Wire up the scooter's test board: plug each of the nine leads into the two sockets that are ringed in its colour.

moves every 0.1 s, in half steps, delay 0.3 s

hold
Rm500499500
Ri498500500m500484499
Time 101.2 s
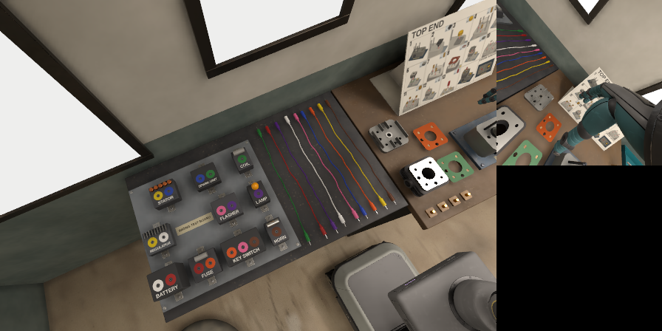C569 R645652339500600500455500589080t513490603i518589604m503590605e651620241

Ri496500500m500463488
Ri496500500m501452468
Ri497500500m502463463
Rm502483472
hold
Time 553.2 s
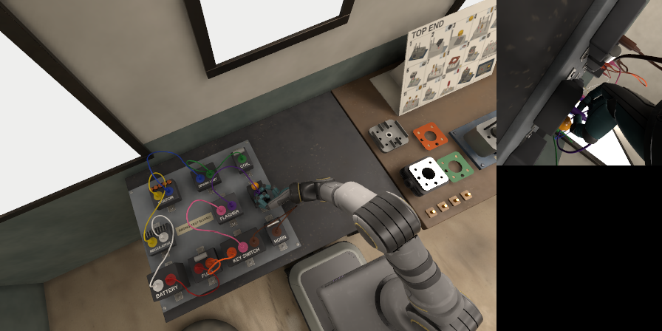C569 R494711308420526554445502417000t512531590i515548592m505538553e555626270

R499498494t501500500i500499500
R497496495t500499500i500501500
R497494496t500499500i500502500
R499492496t501499499i500503499
R505488495t501499499i500503500
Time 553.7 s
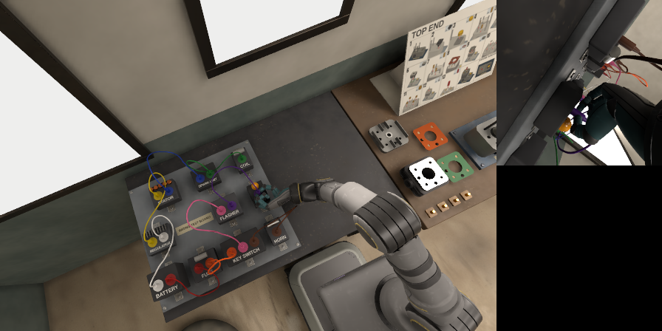C569 R494711307420527554444502417001t511529590i515548592m505538553e555626270

R513476491500500498500t501495500i499506500m500499503
R522462487496500493500t502495500m500499506
R531440490491500485500t502497500i499503499m500499506
R535420491486498478500t502498500i500502499m500500505
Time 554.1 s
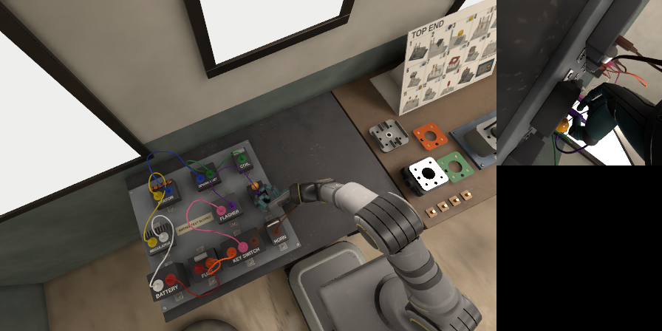C569 R494710306420527554444503417006t512526590i515551592m505538553e555625269

R535396493482496473500t500494500i499507499m500500504
R533378493481494467500t499489501i498512500
R536364485480490463500t498490501i499511500
R540360476480484459500i499507500m500500501
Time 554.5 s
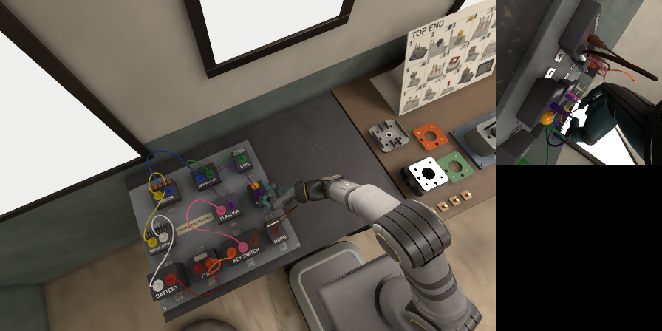C569 R499700304423536552445503417012t514522590i514556591m505536560e560616263

R550364464478476451500
R556372454477470443500
R563386449475466436500
R567398446474464432500t501500499
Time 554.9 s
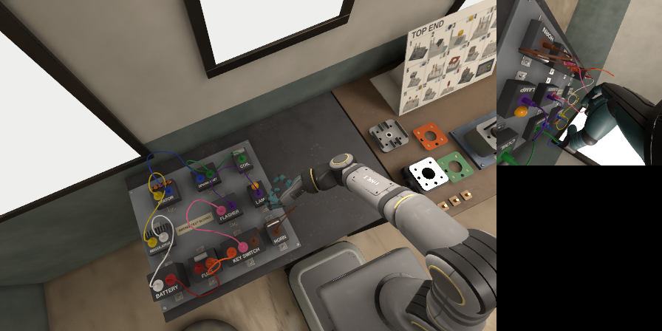C569 R504680301429556542452504413028t512511591i513567591m505536562e572603250

R565412448475464434500
R558426452477468437500
R546444462482474451500
R531460473487480464500
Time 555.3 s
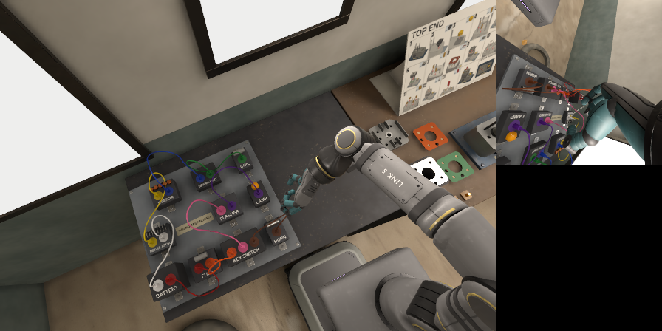C569 R514662292446582521471505405028t513511591i513568591m505536562e580599242

R517478484490488480500
hold
hold
hold
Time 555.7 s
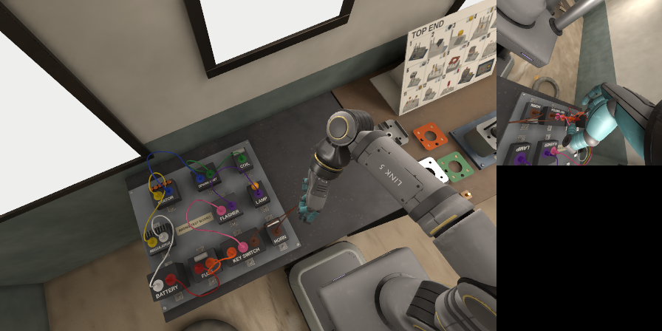C569 R522654285468594507485503401028t513511590i513568591m505536562e579599242

hold
hold
hold
hold
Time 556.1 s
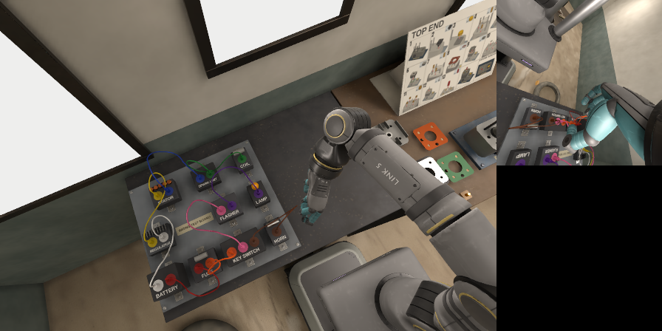C569 R523653284470595505486501401028t513511590i513568591m505536562e578599242

hold
hold
hold
hold
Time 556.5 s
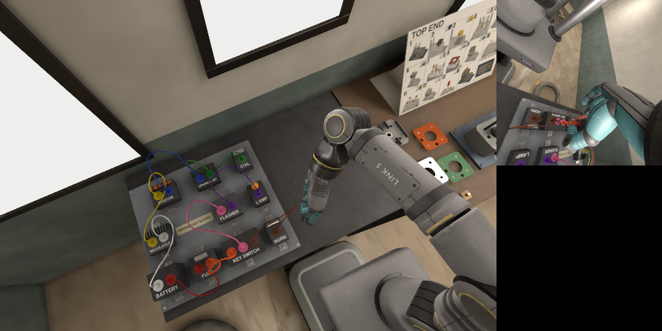C569 R523653284470595505487501401028t513511590i513568591m505536562e578599242

hold
hold
hold
hold
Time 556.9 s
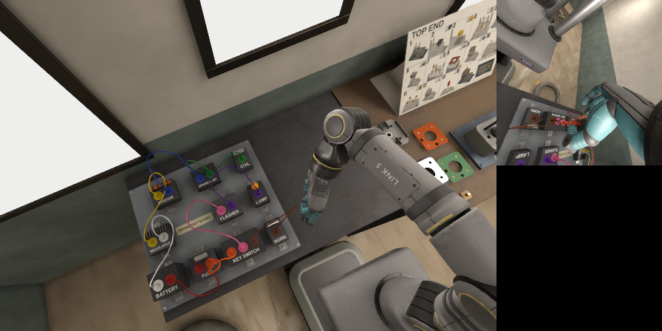C569 R523653284470595505487501401028t513511590i513568591m505536562e578599242

done
